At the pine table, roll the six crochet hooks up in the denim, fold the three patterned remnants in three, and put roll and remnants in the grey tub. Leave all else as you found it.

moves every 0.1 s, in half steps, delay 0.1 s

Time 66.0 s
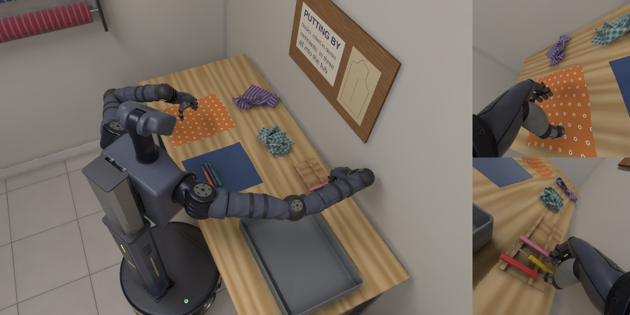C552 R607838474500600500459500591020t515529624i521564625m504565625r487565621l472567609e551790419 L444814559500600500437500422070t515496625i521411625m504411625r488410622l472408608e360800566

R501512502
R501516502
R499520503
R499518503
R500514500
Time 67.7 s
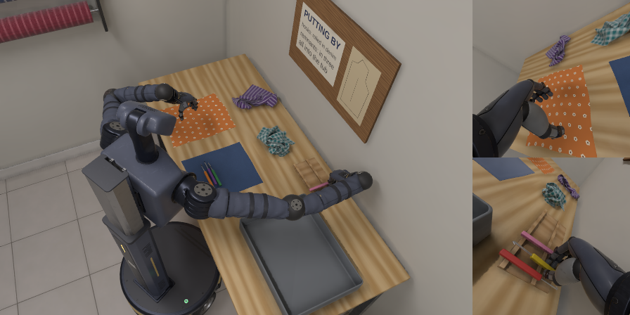C552 R607844474500600500459500591009t515534625i521558626m504558626r487556622l472558609e551793421 L444814559500600500437500422070t515496625i521411625m504411625r488410622l472408608e360800566

Rt501515495i500492497m500497498
Rt502519493i499490496m500496498
Rr501497499
Rt501517494i499489496m500495498
Ri500488496
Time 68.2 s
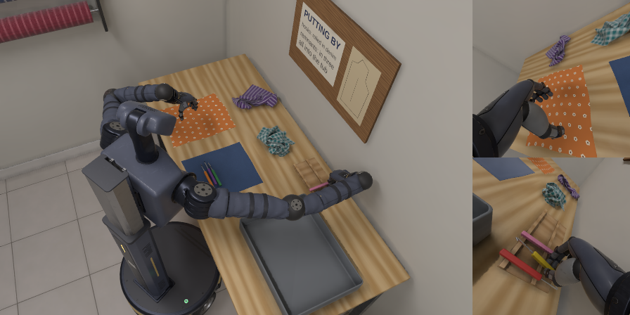C552 R607844474500600500459500591007t516536624i520558626m504558625r488553622l472554609e551793421 L444814559500600500437500422070t515496625i521411625m504411625r488410622l472408608e360800566

hold
hold
R499496498
R497492499
R496488500
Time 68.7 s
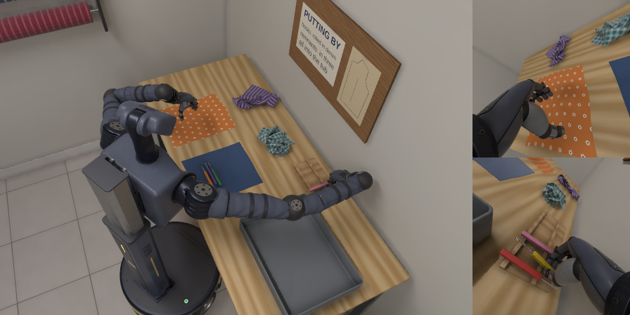C552 R607844474500600500459500591007t516536624i521558626m504558625r488553622l472554609e551793420 L444815559500600500437500422070t515496625i521411625m504411625r488410622l472408608e360800566

R496484500
R495482498
R497482497
R495482498
R496482500
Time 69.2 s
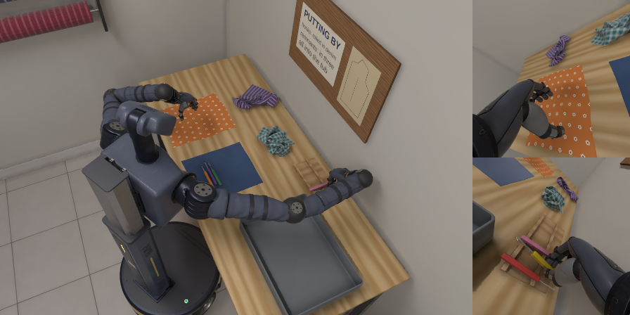C552 R606840474500600500459500591007t516536624i521558626m504558625r488553622l472554609e551792417 L444814559500600500437500422070t515496625i521411625m504411625r488410622l472408608e360800566

R497486499
R497490499
hold
R500498500
hold
Rt500516494
